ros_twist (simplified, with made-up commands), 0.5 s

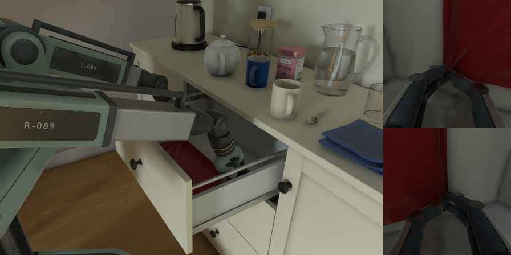R 604 162 617, 33 10 -94, 82 45 34, 0, tips 0 -7 146, 12 4 148, -12 2 147. L 429 472 614, 30 16 -94, -83 -45 -34, 0, tips 0 7 146, 12 -4 148, -12 -4 148. Camera 436 -549 1225, 3 87 -50, 100 -4 0

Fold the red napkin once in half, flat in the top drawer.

right_twist: {linear: {x: 0.002, y: 0.001, z: 0.001}, angular: {x: 0.00, y: 0.00, z: 0.00}}
right_gripper: {position: 0.023}
right_thumb: {thumb_x: 0.000, thumb_y: -0.043, thumb_z: 0.005}
right_index: {index_x: 0.000, index_y: 0.049, index_z: 0.004}
right_middle: {middle_x: 0.000, middle_y: 0.048, middle_z: 0.005}
left_twist: {linear: {x: 0.002, y: 0.001, z: 0.000}, angular: {x: 0.00, y: 0.00, z: 0.00}}
left_gripper: {position: 0.024}
left_thumb: {thumb_x: 0.000, thumb_y: 0.045, thumb_z: 0.006}
left_index: {index_x: 0.000, index_y: -0.047, index_z: 0.004}
left_middle: {middle_x: 0.000, middle_y: -0.047, middle_z: 0.004}
